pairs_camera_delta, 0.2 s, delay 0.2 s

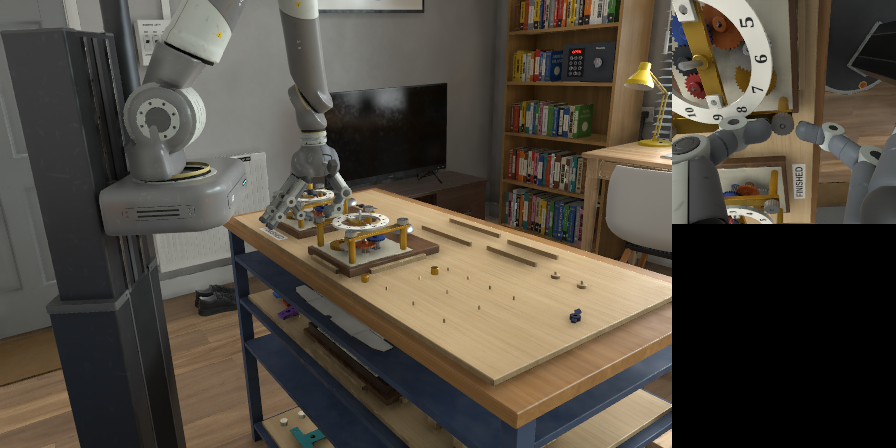R -41 -16 1250, 5 95 30, -91 17 -37, 24, tips 0 -25 158, 30 125 157, 0 23 160, -30 124 158. Base. Camera 461, -5 -95 -30

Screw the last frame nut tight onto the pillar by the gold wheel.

position x=+1 y=+0 z=+0 rotation rx=+0.0 ry=+0.2 rz=+0.1 grip=-5 thumb thumb_x=+0 thumb_y=+4 thumb_z=+0 index index_x=+0 index_y=+0 index_z=-1 middle middle_x=+0 middle_y=-5 middle_z=+0 ring ring_x=+0 ring_y=+2 ring_z=-2 | base forward=+0 left=+0 turn_left=+0.0
